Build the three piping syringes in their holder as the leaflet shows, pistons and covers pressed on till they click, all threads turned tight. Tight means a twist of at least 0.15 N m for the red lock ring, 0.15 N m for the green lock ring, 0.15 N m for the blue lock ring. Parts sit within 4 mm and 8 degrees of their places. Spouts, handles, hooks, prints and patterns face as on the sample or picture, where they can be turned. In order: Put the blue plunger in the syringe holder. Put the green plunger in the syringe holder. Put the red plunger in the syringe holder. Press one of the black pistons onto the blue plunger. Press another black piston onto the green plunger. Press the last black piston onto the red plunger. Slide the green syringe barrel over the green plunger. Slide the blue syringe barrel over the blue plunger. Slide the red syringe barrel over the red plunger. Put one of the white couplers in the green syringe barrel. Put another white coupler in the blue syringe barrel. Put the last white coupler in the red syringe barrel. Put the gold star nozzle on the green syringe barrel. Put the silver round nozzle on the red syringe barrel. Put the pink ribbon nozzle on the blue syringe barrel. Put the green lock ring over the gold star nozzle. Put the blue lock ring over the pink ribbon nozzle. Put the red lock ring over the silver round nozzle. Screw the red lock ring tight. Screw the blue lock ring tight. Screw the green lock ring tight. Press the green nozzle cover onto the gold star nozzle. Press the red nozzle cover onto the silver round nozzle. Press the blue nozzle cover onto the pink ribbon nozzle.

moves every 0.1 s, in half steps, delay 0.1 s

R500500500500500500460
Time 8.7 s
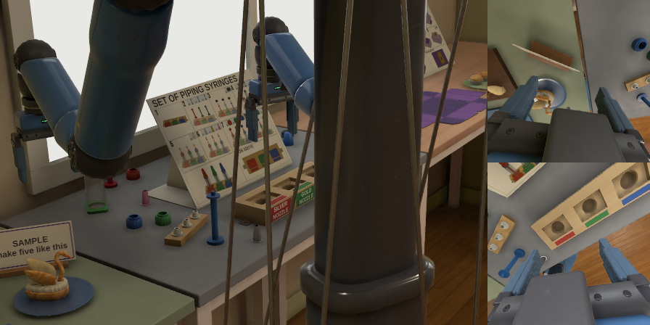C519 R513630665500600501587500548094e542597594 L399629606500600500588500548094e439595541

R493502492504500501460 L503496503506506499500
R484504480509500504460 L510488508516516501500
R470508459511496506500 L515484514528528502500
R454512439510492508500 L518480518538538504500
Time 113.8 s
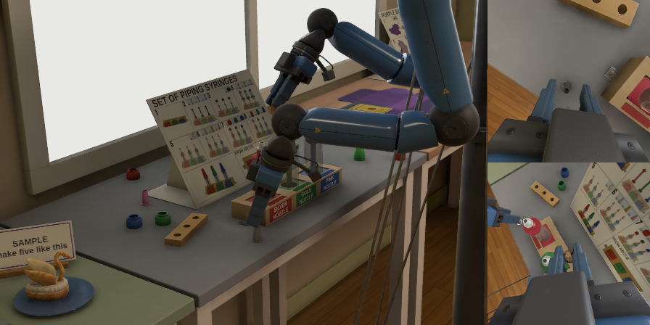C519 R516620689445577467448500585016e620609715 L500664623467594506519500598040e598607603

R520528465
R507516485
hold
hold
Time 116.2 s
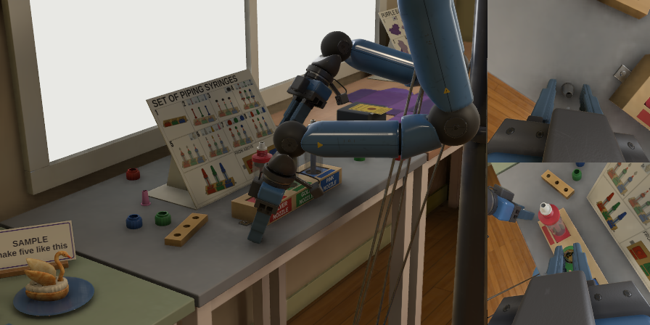C519 R521631679445576465446500584016e627606723 L501673622466594507519499598040e599606604

R500500500500500500500
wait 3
R500500500500500500518 L500498500500500500460
hold
L500500500
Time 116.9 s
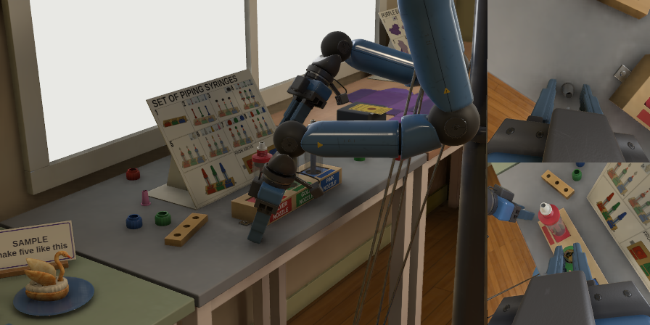C519 R521631679445576465446500584016e627606723 L501673622466594507519499598039e599607604

hold
hold
hold
R500492500 L500494500
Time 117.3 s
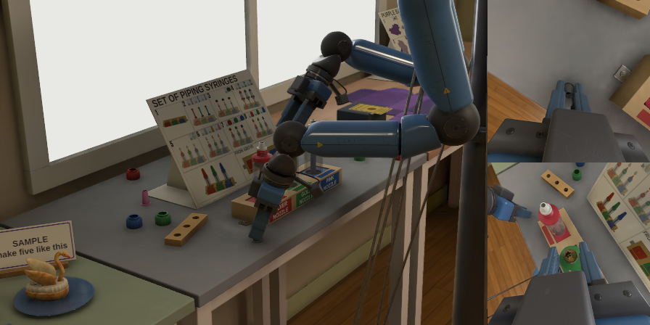C519 R521631679445576465446500584034e627606723 L501673622466594507519499598016e599607604

R500476500 L500478500
R497462503 L502454502500502500500
R493454513502496498500 L502424509500508500500
R488456526510488500500 L502400517498516500500
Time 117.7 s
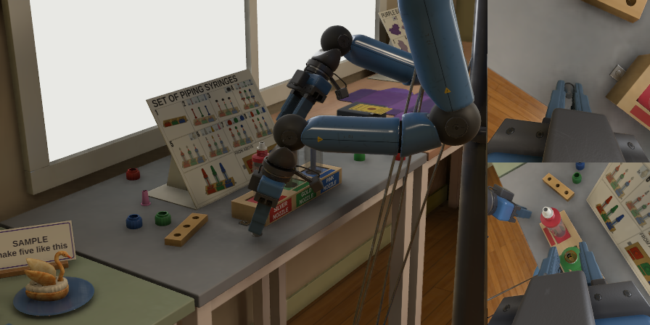C519 R521625680445576465446500584034e624607721 L501665622466594508521500598016e599606603

R476474544524474503500 L502392529498520498500
R468492561534460505500 L504396546500520498500
R465502568538452506500 L506406565500520500500
R465506568538450504500 L507418579500522500500
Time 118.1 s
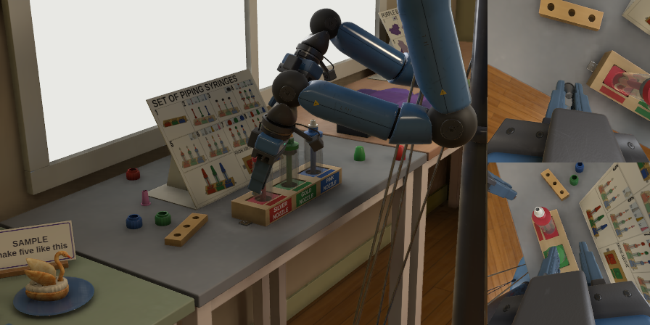C519 R515620690451581468428483568034e613610714 L502642630468594512535500594016e594608601

R467506566538448504500 L508432594500522498500
R467506566538446504500 L511446601502520498500
R467506568536446502500 L510460594502516500500
R468506569534446501500 L508476575502510500500
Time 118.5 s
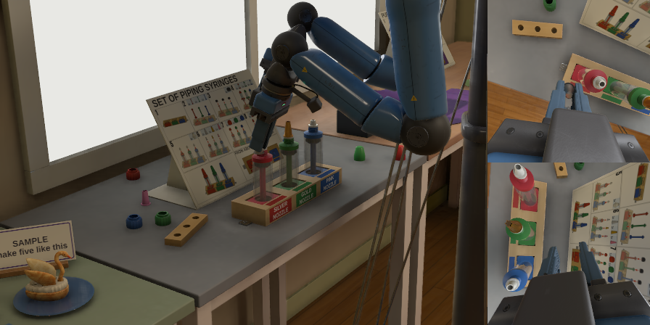C519 R508622705460588475410467527034e597611713 L504628650470594516548500587016e579611602

R467506568531444501500 L506494548500506500500
R470504563527452500500 L505504526
R474502552518470500500 L502504511
R482502535508486500500
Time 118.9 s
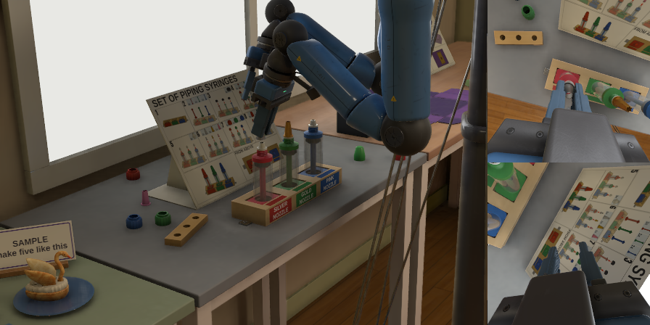C519 R501623718468592480407465488034e587611716 L505627660470594517552501586016e576611604

R492500517
R499500504502500500500
hold
hold
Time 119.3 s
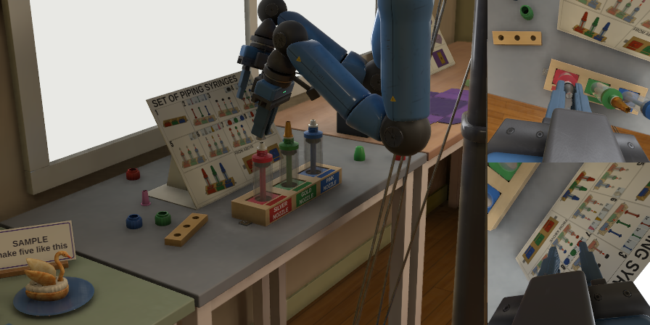C519 R499623723469593481408466480034e583610717 L505627660470594517552500586016e575611604

L502506498
L502512498502500498500
L502514498
L500514498500500500500
